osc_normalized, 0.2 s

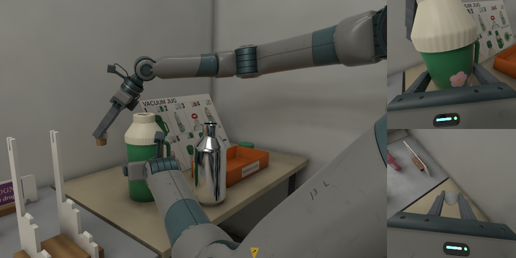R 877 -279 178, 57 21 -80, 34 -94 -1, 40. L 705 -258 91, 59 -77 -24, -80 -61 0, 109. Camera 295 502 387, 31 -93 -21, -95 -31 0

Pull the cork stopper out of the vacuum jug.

[0.080, -0.013, -0.260, -0.001, 0.002, 0.085, 0.54, 0.000, 0.000, 0.000, 0.000, 0.000, 0.000, -0.55]
